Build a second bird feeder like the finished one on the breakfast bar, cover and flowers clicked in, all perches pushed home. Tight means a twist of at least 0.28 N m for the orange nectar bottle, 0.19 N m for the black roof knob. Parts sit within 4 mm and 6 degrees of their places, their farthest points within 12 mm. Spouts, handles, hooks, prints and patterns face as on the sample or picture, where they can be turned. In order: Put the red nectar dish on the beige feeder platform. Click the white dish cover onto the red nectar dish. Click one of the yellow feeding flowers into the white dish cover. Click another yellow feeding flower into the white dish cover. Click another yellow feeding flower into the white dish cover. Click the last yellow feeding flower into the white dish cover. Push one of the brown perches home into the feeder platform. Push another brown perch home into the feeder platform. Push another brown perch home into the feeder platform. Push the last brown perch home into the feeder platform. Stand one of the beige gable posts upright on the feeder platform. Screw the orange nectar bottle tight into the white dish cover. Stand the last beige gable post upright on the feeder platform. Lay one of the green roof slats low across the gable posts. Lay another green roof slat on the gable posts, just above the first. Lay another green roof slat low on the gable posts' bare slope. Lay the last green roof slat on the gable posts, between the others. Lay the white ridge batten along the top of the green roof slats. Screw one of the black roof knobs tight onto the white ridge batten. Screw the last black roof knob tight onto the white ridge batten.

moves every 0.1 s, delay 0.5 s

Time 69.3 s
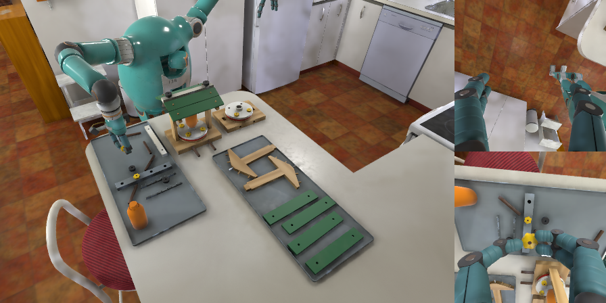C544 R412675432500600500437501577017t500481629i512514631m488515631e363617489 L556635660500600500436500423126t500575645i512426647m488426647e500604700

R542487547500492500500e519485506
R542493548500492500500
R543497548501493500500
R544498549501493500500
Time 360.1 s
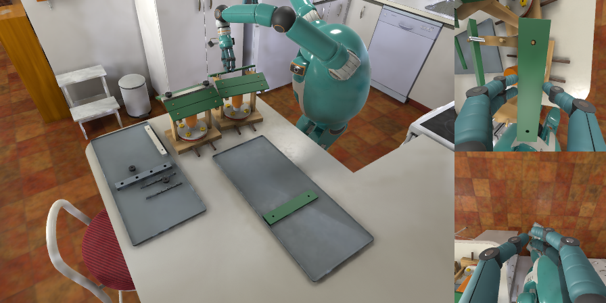C544 R534642678500600500580500560004t500489645i512510647m488510646e592613714 L504664554511591459469542585039t500529645i512473647m488472646e558603534

L501502499t500501500i500501500m500501500
L500503499500499498500t500502500i500498500m500499500
L500503499t500503500i500497500m500497500
Lt500503500i500496500m500496500
Lt500504500i500495500m500496500
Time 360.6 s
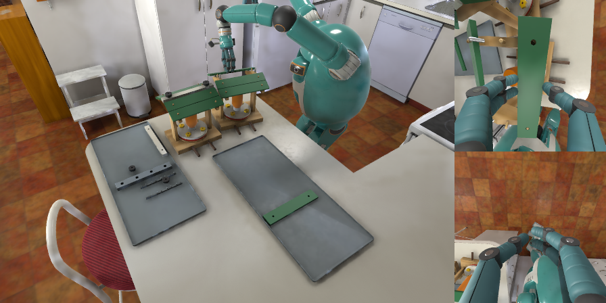C544 R534641678500600500580500560004t500489645i512510647m488510646e592613714 L504664553509591459469541586039t500529645i512473647m488472646e558602533

Lm500497500
L500499500
L500494500
L500486498
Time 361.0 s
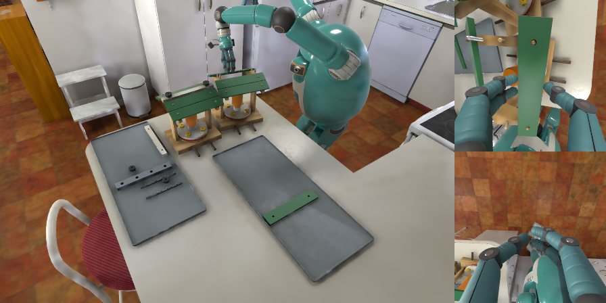C544 R534641678500600500580500560004t500489645i512510647m488510646e592613714 L504665553511591459468542585042t500531645i512471647m488471646e557603533

L502476487501499500500m500499500
L505469474502499501500
L510469458503499502500
L514476446504498502500
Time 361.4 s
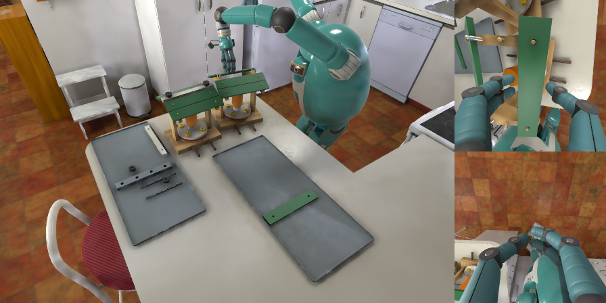C544 R534641678500600500580500560004t500489645i512510647m488510646e592613714 L504665553511591459468542585050t500534645i512467647m488468646e557603533

L517486440504498501500e525482446
Re501497499 L519495438504498501500e529487445
L521502437504498502500e531493444
L523511437504498502500e532501443
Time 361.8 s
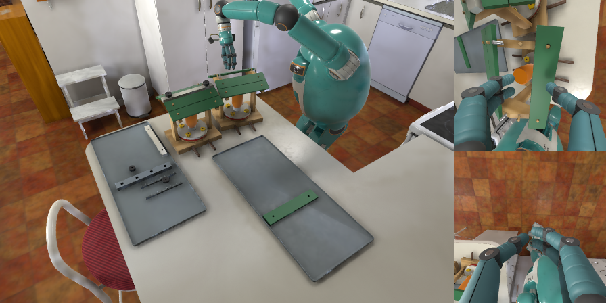C544 R534642678500600500580500560004t500489645i512510647m488510646e592613714 L505656548511591461467541585051t500535645i512467647m488467646e560599529

L523513439504498502500e531512441
L523515439504498501500e530519444
L522520438504498501500e531522450
L521519438504498502500e535525453
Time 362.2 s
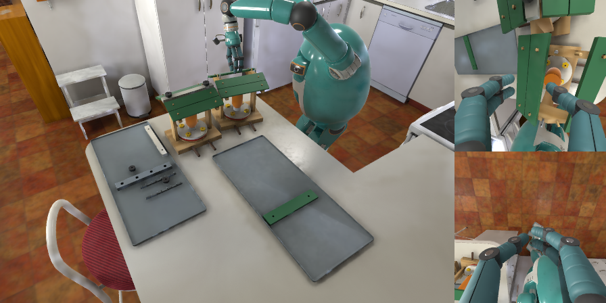C544 R534641678500600500580500560004t500489645i512510647m488510646e592612713 L512649523509594467464534587051t500535645i512467647m488467646e571591506

L519521438504498501500e531529459
L517519438503498501500
L516520437503498501500
L515519437504498502500
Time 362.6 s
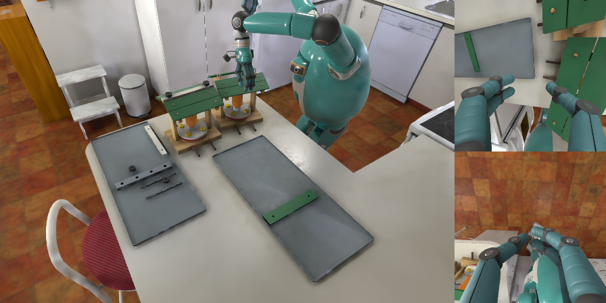C544 R534642678500600500580500560004t500489645i512510647m488510646e592613713 L522655497508596473461528588051t500535645i512467647m488467646e584595481

L515519437504498502500
L516520437503498501500
L517522438503498501500
L518523440504498502500
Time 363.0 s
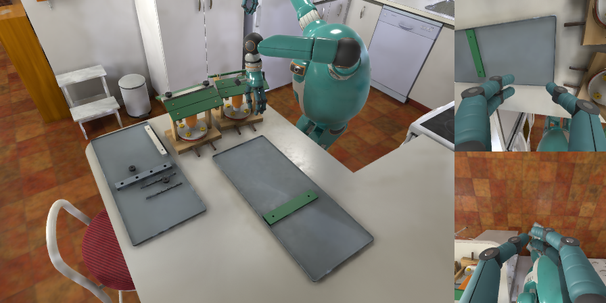C544 R534641677500600500580500560004t500489645i512510647m488510646e592613713 L530664470506598479458521588051t500535645i512467647m488467646e598606463

L519526442504498502500
L520529444503498501500
L522535447503498501500
L522539452503498502500
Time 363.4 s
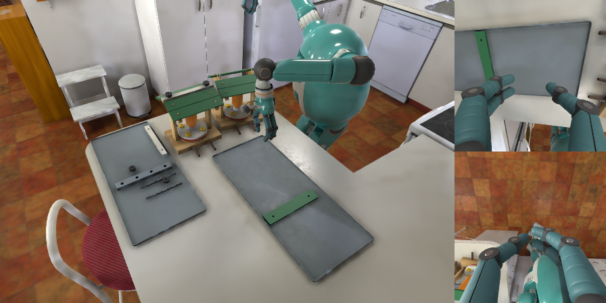C544 R534641678500600500580500560004t500489645i512510647m488510646e592613713 L537673443504599486455515588051t500535645i512467647m488467646e609616455

L521542457503498502500
L517540464503499501500
L511531477
L506519489
